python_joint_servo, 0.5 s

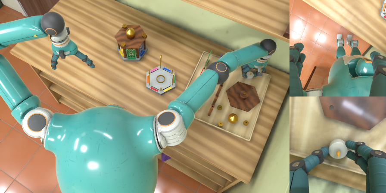R joints 90 51 121 29 87 82 29, 490 -672 29, 1 1 -100, 0 100 1, 32, tips 0 -26 146, 12 23 147, -12 24 147. L joints 129 71 -57 121 -47 106 -1, 300 146 376, 0 0 -100, 0 -100 0, 126, tips 0 75 145, 12 -74 147, -12 -74 147. Torso joints 439. Base. Camera -274 -192 1257, 45 5 -89, 5 -100 -3
right.servo_j([1.576, 0.884, 2.110, 0.504, 1.525, 1.424, 0.504])
right.gripper.move(0.032)
right.move_thumb(0.000, -0.026, 0.146)
right.move_index(0.012, 0.023, 0.147)
right.move_middle(-0.012, 0.024, 0.147)
left.servo_j([2.249, 1.241, -0.989, 2.109, -0.825, 1.857, -0.011])
left.gripper.move(0.126)
left.move_thumb(0.000, 0.075, 0.145)
left.move_index(0.012, -0.074, 0.147)
left.move_middle(-0.012, -0.074, 0.147)
torso.move(0.439)
base.move(0.000, 0.000, 0.000)

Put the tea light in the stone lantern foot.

right.servo_j([1.601, 0.881, 2.098, 0.529, 1.517, 1.437, 0.492])
right.gripper.move(0.015)
right.move_thumb(0.000, -0.017, 0.143)
right.move_index(0.012, 0.019, 0.145)
right.move_middle(-0.012, 0.018, 0.145)
left.servo_j([2.249, 1.242, -0.989, 2.109, -0.825, 1.857, -0.011])
